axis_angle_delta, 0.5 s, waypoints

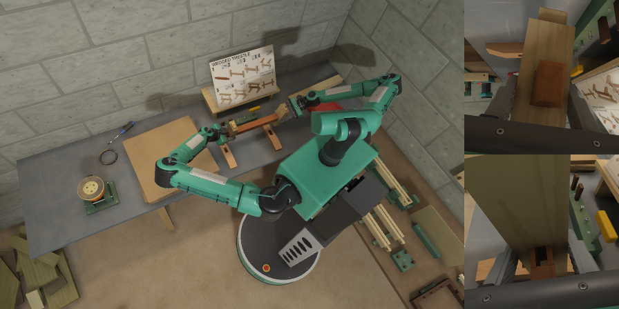R 472 -272 177, 34 80 -49, 94 -26 23, 56. L 552 24 181, -5 -80 -59, 95 -22 22, 56. Base. Camera -68 611 1527, 34 -33 -88, -64 -77 5

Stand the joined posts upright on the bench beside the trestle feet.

right position: -1.3 -1.8 -6.4; rotation: 0.23 0.97 0.08 12.4; gripper: 4.6
left position: -1.7 -1.7 -6.5; rotation: 0.24 0.97 0.08 12.5; gripper: 4.5
base: 0.0 0.0 0.0
